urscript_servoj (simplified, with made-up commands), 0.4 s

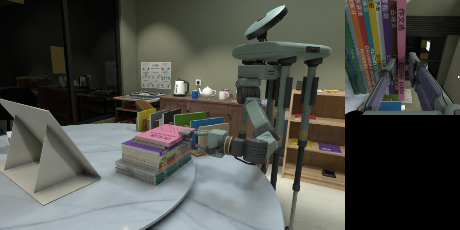R joints -65 62 43 51 51 90 -12, 810 285 132, 52 -85 1, 0 1 100, 25. Torso joints 599. Base. Camera 1203 956 379, -44 -88 -21, -90 45 1
servoj([-1.1311, 1.0837, 0.7585, 0.8923, 0.8933, 1.5712, -0.2085])
rq_move(202)
set_torso([0.599])
set_base([0.000, 0.000, 0.0000])

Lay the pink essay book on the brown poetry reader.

servoj([-1.1582, 1.1336, 0.7793, 0.9211, 0.9274, 1.5737, -0.2595])
set_base([0.000, 0.000, 0.0001])
